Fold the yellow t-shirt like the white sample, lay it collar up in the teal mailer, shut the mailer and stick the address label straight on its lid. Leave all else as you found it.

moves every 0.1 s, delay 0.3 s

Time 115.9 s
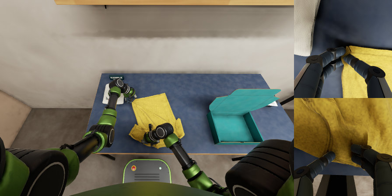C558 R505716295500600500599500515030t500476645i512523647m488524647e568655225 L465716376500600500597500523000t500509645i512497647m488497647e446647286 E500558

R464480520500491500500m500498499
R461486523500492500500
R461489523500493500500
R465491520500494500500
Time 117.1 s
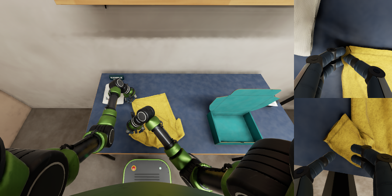C558 R481701309500600500595500532030t500476645i512523647m488523646e552658249 L465716375500600500597500523000t500509645i512497647m488497647e446648286 E500558

R491506503500512500500t500497500
R489508503500516500500
R488509503500518500500
R488509503501519501500
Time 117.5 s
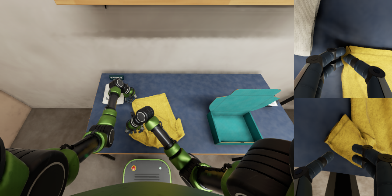C558 R479702309500600500596500527035t500473645i512526647m488525646e552658249 L465716376500600500597500523000t500509645i512497647m488497647e446648286 E500558

R488509503501519501500
R490509502501519500500
R491508502500519500500
R493508501500519500500
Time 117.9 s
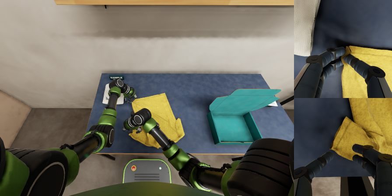C558 R475705311500600500600500506036t500473645i512526647m488526646e552658249 L465716376500600500597500523000t500509645i512497647m488497647e446648286 E500558

R495509501501519501500
R498512500501517500500
R500516499500513500500
R500519499500509500500
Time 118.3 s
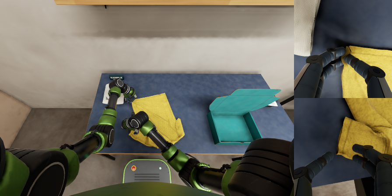C558 R472708312500600500598500482036t500473645i512526647m488526646e551658249 L465716376500600500597500523000t500509645i512497647m488497647e446648286 E500558

R500519498500506500500
R500515498501505500500
R500509499
hold
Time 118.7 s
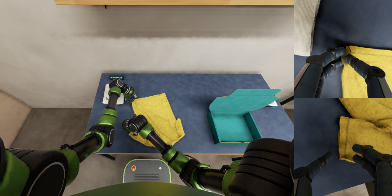C558 R472714312500600500594500467036t500473645i512526647m488526646e552658248 L465716376500600500597500523000t500509645i512497647m488497647e446648286 E500558

R501501499
hold
hold
Rt500503500i500497500m500497500
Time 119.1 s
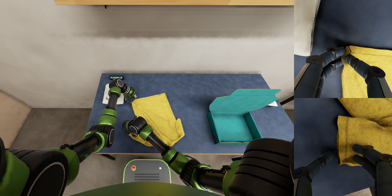C558 R471717312500600500593500464036t500473645i512526646m488526646e552658248 L465716376500600500597500523000t500509645i512497647m488497647e446647286 E500558

Rt500505500i500495500m500496500
hold
Rt500505500i500496500m500496500
Rt500505500i500496500m500496500
Rt500505500i500496500
Rt500505500i500496500m500496500
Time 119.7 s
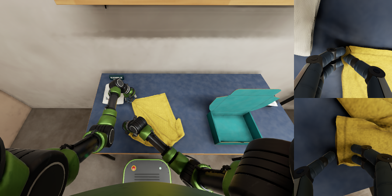C558 R471717312500600500593500464029t500477645i512523646m488523646e552658248 L465716376500600500597500523000t500509645i512497647m488497647e446647286 E500558

Rt500505500i500496501m500497501
Rt500505500i500496501m500497501
Rt500505500i500496500m500496500
Rt500505500i500495500m500495500
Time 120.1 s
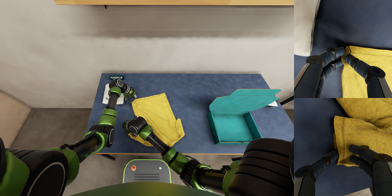C558 R471717312500600500593500464019t500483645i512519646m488519646e552658248 L465716376500600500597500523000t500509645i512497647m488497647e446648286 E500558

Rt500505500i500495500
Rt500505500i500495500m500496500
Rt500505500i500495500m500496500
Rt500505500i500495500m500496500
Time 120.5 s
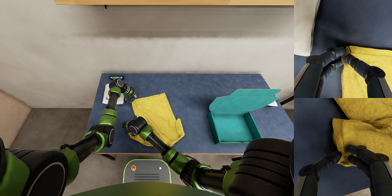C558 R471717312500600501593500464009t500489645i512514646m488515646e552658248 L465716376500600500597500523000t500509645i512497647m488497647e446648286 E500558

Rt500506500i500495500m500496500
Ri500494499m500495500
Rt500502499i500499499m500495500
Ri500499499m500494499
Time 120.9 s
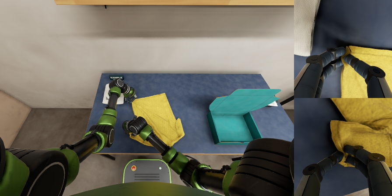C558 R471717312500600501593500464000t500493646i512510647m488511646e552658248 L465716376500600500597500523000t500509645i512497647m488497647e446647286 E500558

Rt500507497i500496498m500497498
Rt500513494i500491497m500493497
Rt500518491i500487495m500489495
Rt500519490i500485494m500487494
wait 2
